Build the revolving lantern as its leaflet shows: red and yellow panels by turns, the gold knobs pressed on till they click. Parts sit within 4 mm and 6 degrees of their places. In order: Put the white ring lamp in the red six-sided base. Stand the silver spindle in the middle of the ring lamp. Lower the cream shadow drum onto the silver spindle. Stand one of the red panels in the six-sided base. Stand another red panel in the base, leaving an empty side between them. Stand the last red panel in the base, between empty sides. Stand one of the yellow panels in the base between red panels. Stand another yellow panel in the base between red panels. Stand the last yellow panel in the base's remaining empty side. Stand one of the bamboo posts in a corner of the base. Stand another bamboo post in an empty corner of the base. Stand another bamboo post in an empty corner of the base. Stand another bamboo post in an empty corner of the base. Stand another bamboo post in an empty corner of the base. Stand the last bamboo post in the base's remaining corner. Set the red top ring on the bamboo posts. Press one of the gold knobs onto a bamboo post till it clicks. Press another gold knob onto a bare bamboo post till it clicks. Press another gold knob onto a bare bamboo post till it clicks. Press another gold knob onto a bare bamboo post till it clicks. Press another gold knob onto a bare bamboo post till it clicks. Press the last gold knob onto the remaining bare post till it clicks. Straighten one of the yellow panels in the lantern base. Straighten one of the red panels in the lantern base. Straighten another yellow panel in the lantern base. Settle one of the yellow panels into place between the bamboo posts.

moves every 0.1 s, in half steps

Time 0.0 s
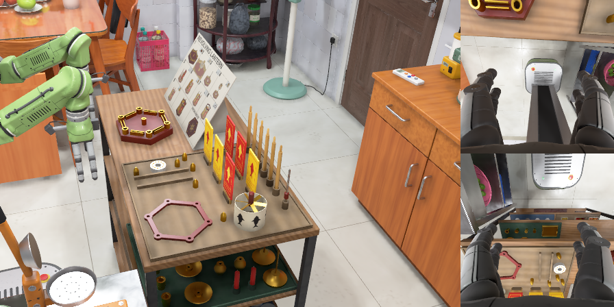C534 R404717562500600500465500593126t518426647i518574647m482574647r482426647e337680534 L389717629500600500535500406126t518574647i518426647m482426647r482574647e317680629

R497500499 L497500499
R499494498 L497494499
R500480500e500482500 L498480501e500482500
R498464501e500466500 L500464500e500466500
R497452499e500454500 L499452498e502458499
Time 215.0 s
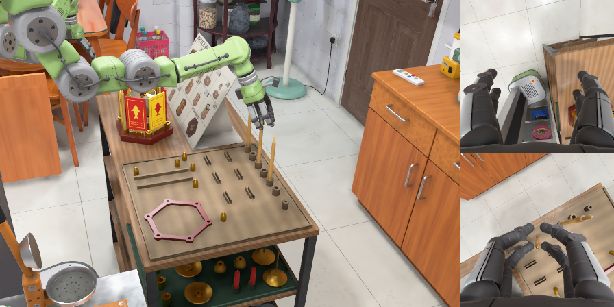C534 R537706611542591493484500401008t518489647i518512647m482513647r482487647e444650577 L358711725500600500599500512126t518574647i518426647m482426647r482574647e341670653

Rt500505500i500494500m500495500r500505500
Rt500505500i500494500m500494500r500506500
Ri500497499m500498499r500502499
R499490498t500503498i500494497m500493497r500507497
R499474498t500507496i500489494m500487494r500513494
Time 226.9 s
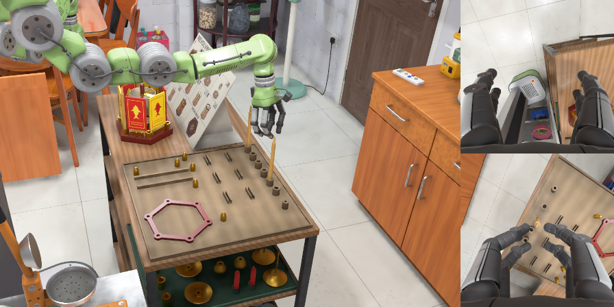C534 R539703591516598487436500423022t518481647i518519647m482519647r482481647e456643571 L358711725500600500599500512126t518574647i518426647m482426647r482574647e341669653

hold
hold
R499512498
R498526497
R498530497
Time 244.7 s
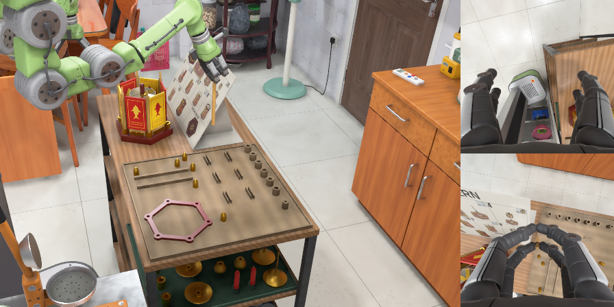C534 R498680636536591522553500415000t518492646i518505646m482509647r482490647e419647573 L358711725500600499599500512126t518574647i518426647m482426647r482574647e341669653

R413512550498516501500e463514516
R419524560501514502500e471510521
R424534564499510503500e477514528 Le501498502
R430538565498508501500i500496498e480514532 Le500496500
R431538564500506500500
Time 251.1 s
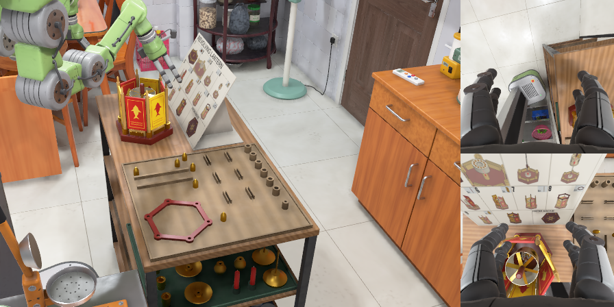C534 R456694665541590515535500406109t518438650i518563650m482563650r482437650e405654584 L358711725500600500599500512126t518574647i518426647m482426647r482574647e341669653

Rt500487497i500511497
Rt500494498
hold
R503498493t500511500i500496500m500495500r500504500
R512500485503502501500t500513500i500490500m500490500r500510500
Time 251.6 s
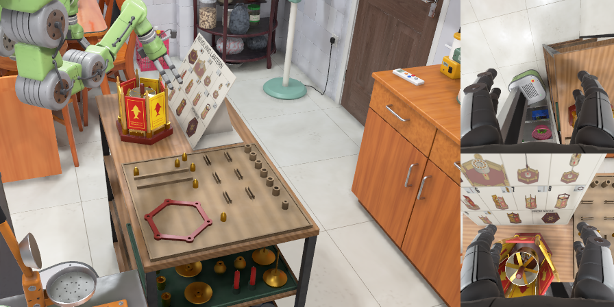C534 R456694665541590515535500406126t518428647i518572647m482572647r482428647e405654584 L358711725500600500599500512126t518574647i518426647m482426647r482574647e341669653

R524502474504504500500t500512500i500489500m500489500r500511500
R537506461504506502500t500507499i500490499m500490499r500510499
R548512449502508503500t500506499i500490499m500490499r500510499
R555518440499510506500t500505500i500489500m500489500r500510500
R550524433498510508500t500505500i500488500m500488500r500511500
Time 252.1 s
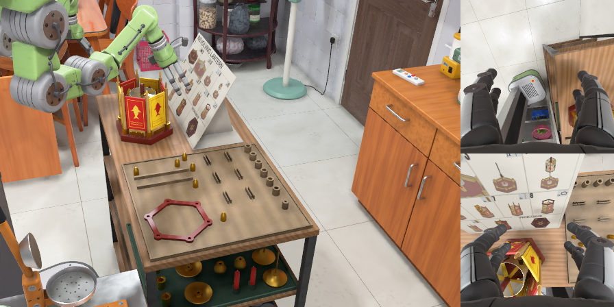C534 R467697655539591514529502404096t518444646i518555646m482555646r482445647e407657578 L358711725500600500599500512126t518574647i518426647m482426647r482574647e341669653

R539530431496508509500t500506500i500488498m500488498r500512499
R528538428496510509500t500507500i500488494m500488494r500511495
R521544428498510508500t500508500i500487488m500487488r500512489
R517546426499512506500t500508498i500488486m500488486r500513485
R516544424499512506500t500509495i500489490m500489490r500511489
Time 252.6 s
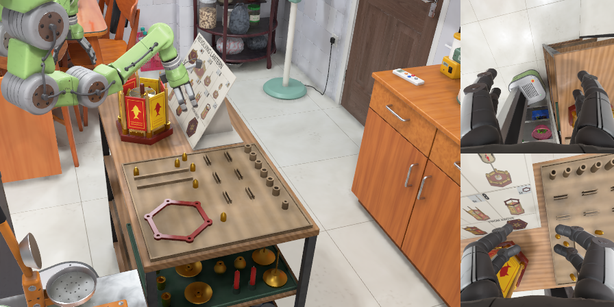C534 R475707636533594509520503402064t518454646i518534635m482534635r482465636e408661569 L358711725500600499599500512126t518574647i518426647m482426647r482574647e341669653

R517540421500510507500t500509491i500490495m500490495r500511494e491508463
R516536419498508508500t500510488i500490499m500490499r500510499
R513534419496508509500t500511489i500495500m500495500r500506500
R508536418496506512500t500509493i500496500m500496500r500505500
R502532416496506512500t500507497i500498500m500498500
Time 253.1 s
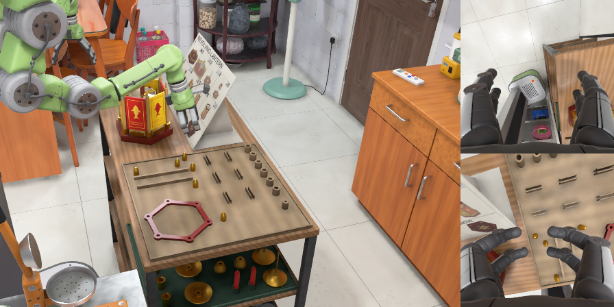C534 R479718614525597505513502401036t518471631i518522631m482522631r482478631e406664560 L358711725500600499599500512126t518574647i518426647m482426647r482574647e341669653

R493532417497510511500t500507500
R489534418497512511500t500503499i500499499m500499499r500502499
R487534419497514511500t500504499i500495498m500495498r500505498
R487534419497516511500t500503500i500499500m500499500r500500499
R487534419497514511500t500502499i500497499m500497499r500503499
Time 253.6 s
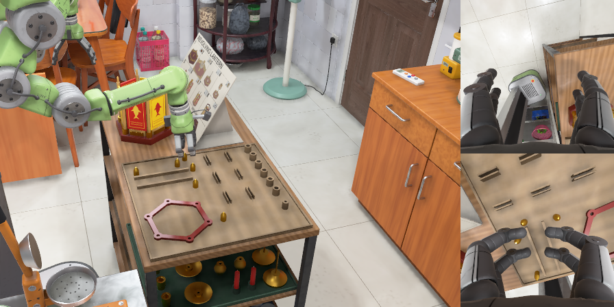C534 R476727592515599502501501400025t518478630i518518630m482518630r482482630e400666552 L358711725500600500599500512126t518574647i518426647m482426647r482574647e341669653

R488534420498512508500t500501500i500502501m500502501r500498501
R490536419498508508500r500498501
R491538418500506507500
R494540422500506507500
R495538428500504507500
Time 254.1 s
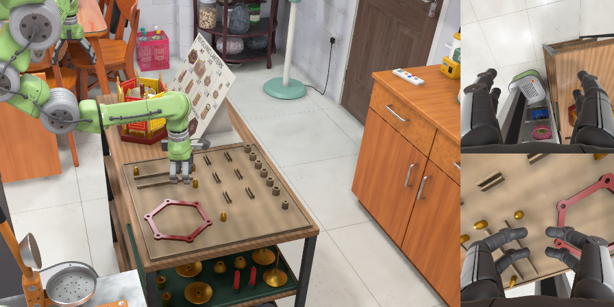C534 R474737571507600501493501400025t518479630i518520630m482520630r482480630e396668548 L358711725500600500599500512126t518574647i518426647m482426647r482574647e341669653

R497536438499502506500
R499530453499502506500
R500522469500500507500
R500516481500500507500
R499512491498500504500
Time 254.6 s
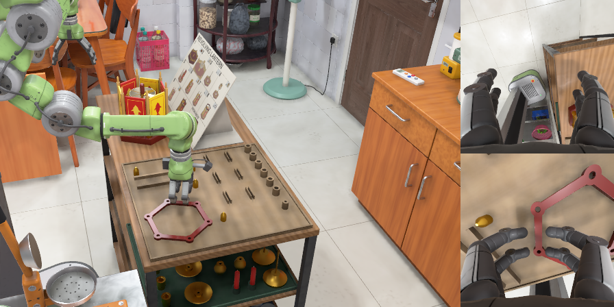C534 R474745560500600501492501400025t518479630i518520631m482520630r482480630e399669548 L358711725500600500599500512126t518574647i518426647m482426647r482574647e341669653

R498510497
hold
R500502500
hold
hold
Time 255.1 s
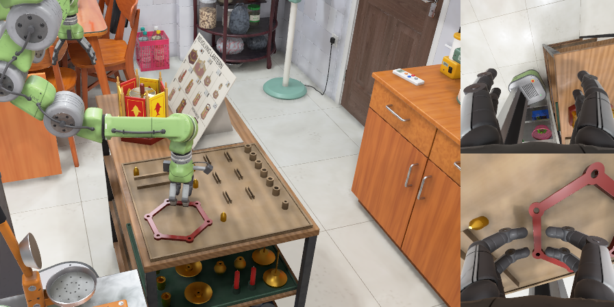C534 R474747560500600500492500400025t518479630i518520631m482520630r482480630e399670548 L358711725500600500599500512126t518574647i518426647m482426647r482574647e341669653

hold
hold
hold
R497500499
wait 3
R501512497
R501524497
R499526498
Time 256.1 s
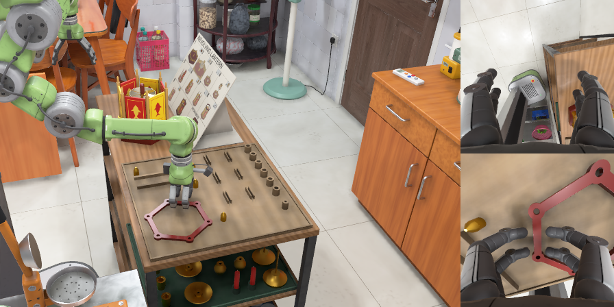C534 R474750560500600500492500400025t518479630i518520631m482520630r482480630e400670548 L358711725500600500599500512126t518574647i518426647m482426647r482574647e341669653

R499520498
R499512498
hold
Rt500500501
hold
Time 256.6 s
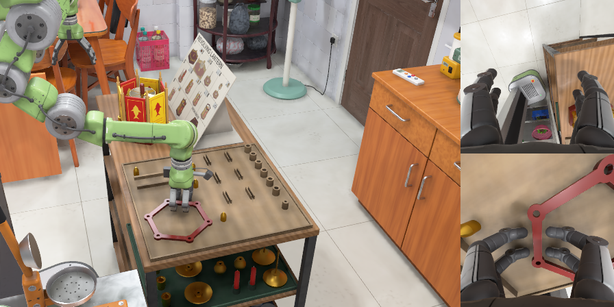C534 R474752560500600500492500400025t518479630i518520630m482520630r482480630e400671548 L358711725500600500599500512126t518574647i518426647m482426647r482574647e341669653

Rt500503500i500498500m500498500r500502500
Rt500505500i500495500m500495500r500504500
Rr500504500
Rt500504500i500495500m500496500r500504500
Ri500495500m500496500r500504500
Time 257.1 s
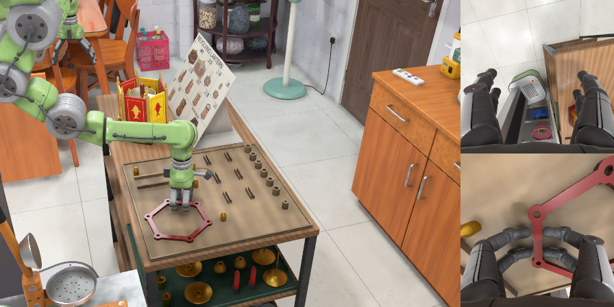C534 R474752560500600500492500400015t518484630i518515630m482516630r482484630e400671548 L358711725500600500599500512126t518574647i518426647m482426647r482574647e341669653

Rt500502500m500496500r500504500
Rt500503500i500495500m500496500r500504500
Rt500503500i500500501m500495500r500504500
Rt500502498i500495497m500495497r500505497
Rt500509494i500483490m500484490r500516490
Rt500516488i500474480m500475481r500525481
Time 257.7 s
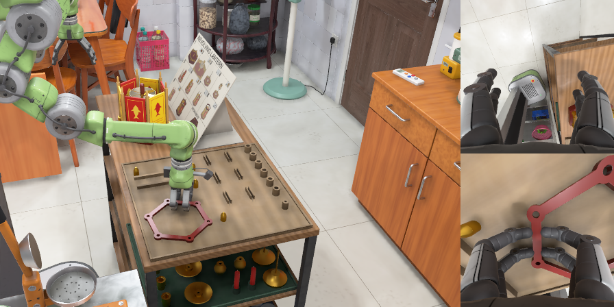C534 R474752560500600500492500400010t518487629i518512630m482512629r482487629e400671548 L358711725500600500599500512126t518574647i518426647m482426647r482574647e341669653

Rt500517488i500473480m500474480r500527480
R497498499
R497484499
R499468503500502500500
R501452521499508503500
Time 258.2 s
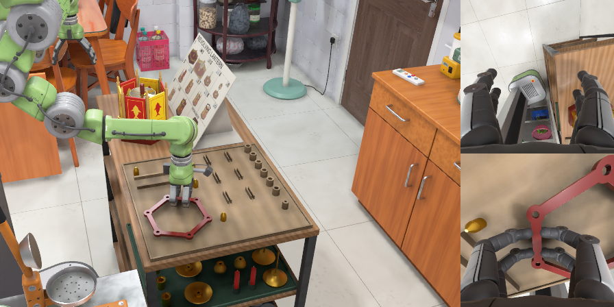C534 R474748561500600500491500400009t518487629i518512630m482512629r482487629e400670548 L358711725500600500599500512126t518574647i518426647m482426647r482574647e341669653

R502442541500516507500
R500434557498520508500
R497428568497522507500
R493424572497522502500e515470517 Le500502500
R487424574498520501500
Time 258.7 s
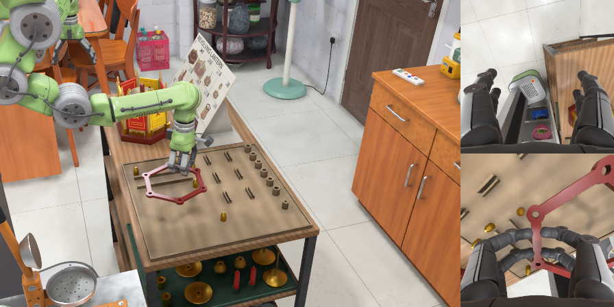C534 R473729578496600498472497404009t518487629i518512630m482512629r482487629e403665551 L358711725500600500599500512126t518574647i518426647m482426647r482574647e341669653

R482428573500520500500
R478432575501522497500
R475436577501522497500
R472440579501522497500e509494522
R471442582502524496500e511496526
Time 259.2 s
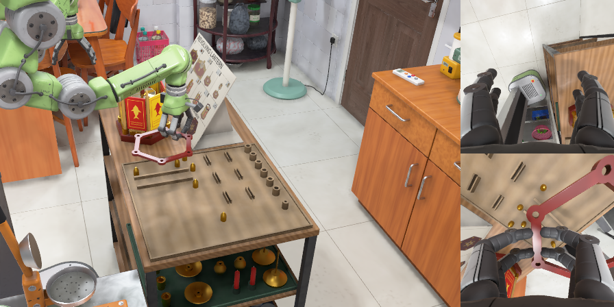C534 R467713597498600498455498411009t518487629i518512630m482512629r482487629e404660555 L358711725500600500599500512126t518574647i518426647m482426647r482574647e341669653

R471448586505526497500
R471456589505528497500
R468464588505530497500
R467470591505530497500
R468472593506528499500
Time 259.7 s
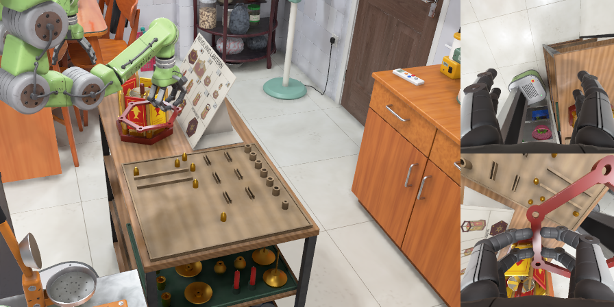C534 R459702621503600501433503426009t518487629i518512630m482512629r482487629e407659565 L358711725500600500599500512126t518574647i518426647m482426647r482574647e341670653

R472472595504526502500
R478474596499524506500
R481480599496524505500
R483488600498526504500
R484496599499526503500
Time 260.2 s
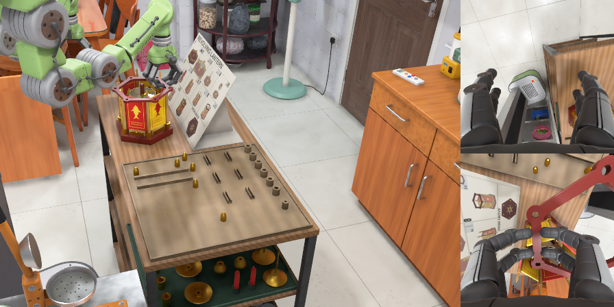C534 R452697651499600498415499447009t518487629i518512630m482512629r482487629e414654585 L358711726500600500599500512126t518574647i518426647m482426647r482574647e341670653

R485500597502526499500
R488500587503526498500
R492502578504522500500e510476557
R496504561504518500500e510480546 Le501498502
R499506543504512500500
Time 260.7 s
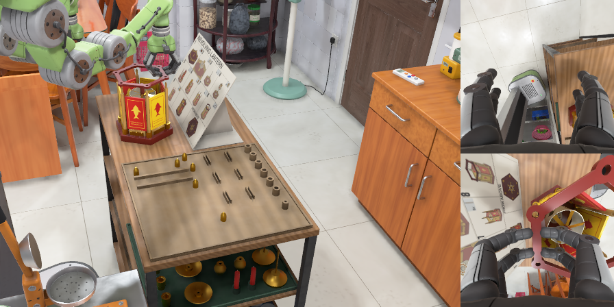C534 R449698673500600499406499465009t518487629i518512630m482512629r482487629e417648603 L358711726500600500599500512126t518574647i518426647m482426647r482574647e341669653

R500506519504506500500
R502506503
R501508494502500499500
hold
R500502496
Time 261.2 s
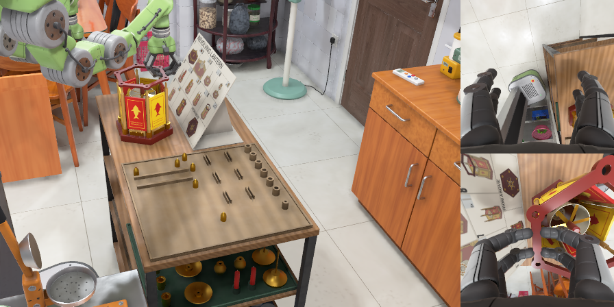C534 R449700675500600500406500467009t518487629i518512630m482512629r482487629e417648605 L358711725500600500599500512126t518574647i518426647m482426647r482574647e341669653

hold
hold
hold
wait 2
R501496494
R500496493
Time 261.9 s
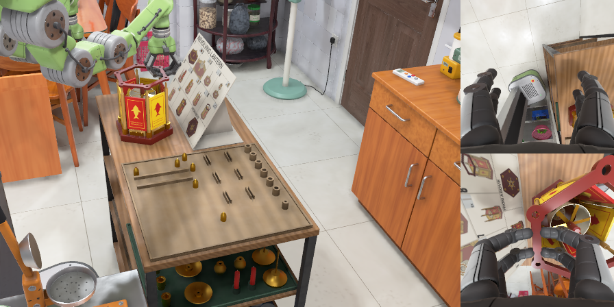C534 R449700675500600500406500467009t518487629i518512630m482512629r482487629e417649605 L358711725500600500599500512126t518574647i518426647m482426647r482574647e341669653

hold
hold
hold
R500504496498500504500
R501510494496502505500
R502514496
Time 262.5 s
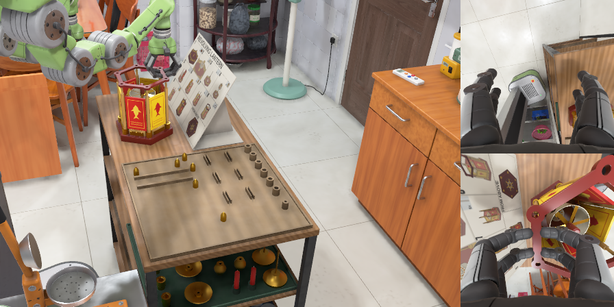C534 R449701674499600498405498467009t518487629i518512630m482512629r482487629e418648605 L358711725500600500599500512126t518574647i518426647m482426647r482574647e341669653

R500518496
R498518497i499473479r499527481
R498520497
R498520497
R498520497
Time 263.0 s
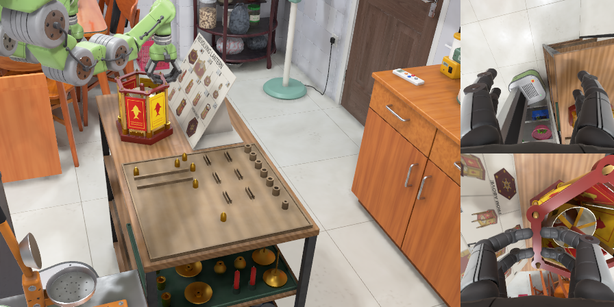C534 R449706674498600498405498468009t518487629i518512630m482512629r482487629e418651605 L358711725500600500599500512126t518574647i518426647m482426647r482574647e341669653

hold
R501502497
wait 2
Rt501513491i499479485m499479486r499521486
Rt500505497i500492496m500492496r500508496
Rt500499500i500500501m500500501r500500501
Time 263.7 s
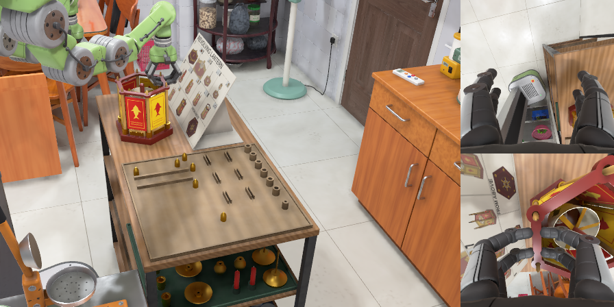C534 R449708674498600498405498468009t518487629i518512630m482512629r482487629e418651605 L358711725500600500599500512126t518574647i518426647m482426647r482574647e341669653

Rt500498500i500501500m500501500r500499500
Rt500498500i500502500m500502500r500498500
Rt500498500i500502500m500502500r500498500
Rt500496501i500504500m500504500r500496500
Rt500497500
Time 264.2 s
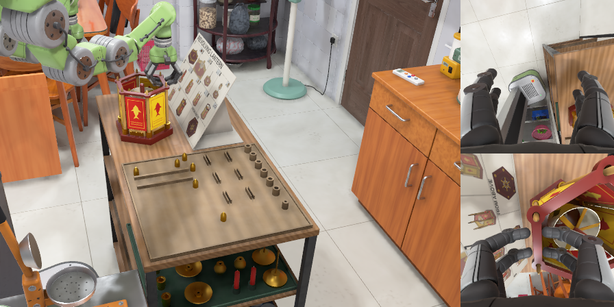C534 R449708674498600498405498468018t518482630i518516630m482516630r482483630e418651605 L358711726500600499599500512126t518574647i518426647m482426647r482574647e341669653

Rt500498500i500504500m500503500
Rt500499500i500503500m500502500r500498500
R498496497
R500484496r500499501
R500470496m500501501
